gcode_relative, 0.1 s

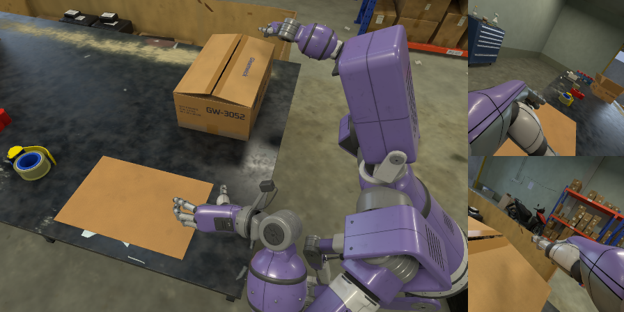R 507 -700 1054, 22 -32 -92, 28 -88 37, 6, tips 69 88 87, 29 108 120, 6 109 129, -18 104 122. L 504 171 1111, 57 -67 -47, -77 -63 -4, 96, tips 15 12 123, 21 -106 124, 4 -106 125, -13 -107 122. Camera 333 515 1703, 17 -63 -76, -96 -28 2

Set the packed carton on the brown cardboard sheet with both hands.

T1 G91 G1 X0.0 Y0.1 Z-4.4 A0.0 B0.0 C0.0 S6.6
